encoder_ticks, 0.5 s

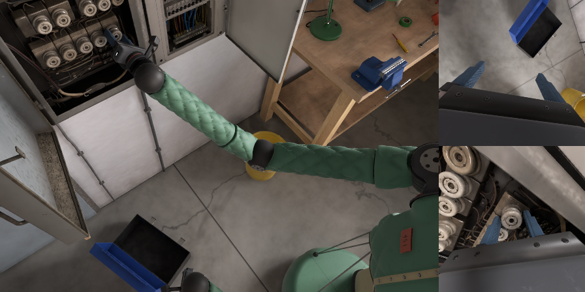R joints 60 11 -1 75 -44 -58 77, 1084 -514 1308, 70 -71 0, -52 -52 -68, 49. L joints 21 12 -23 102 13 -102 25, 777 133 723, 26 0 -96, 0 -100 0, 110. Torso joints 675. Camera 672 234 2042, 4 -49 -87, -99 -14 4
2727,2169,2038,2906,1545,1385,2928,49,2290,2179,1788,3206,2196,888,2332,110,675

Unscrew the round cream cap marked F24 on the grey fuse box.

2738,2062,2184,2904,1455,1473,3444,47,2290,2180,1788,3205,2196,889,2332,110,676
